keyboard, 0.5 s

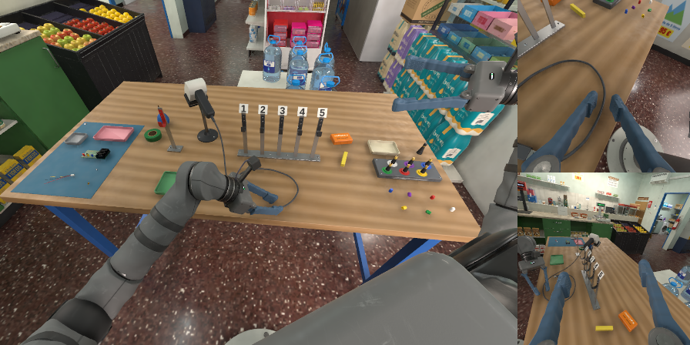R 336 240 497, -85 18 49, 42 -31 85, 124. L 44 540 364, 70 68 21, 29 0 -96, 24. Camera 565, 0 74 67, 100 0 0

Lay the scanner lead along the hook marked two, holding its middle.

L> d1 f6 w1 x10
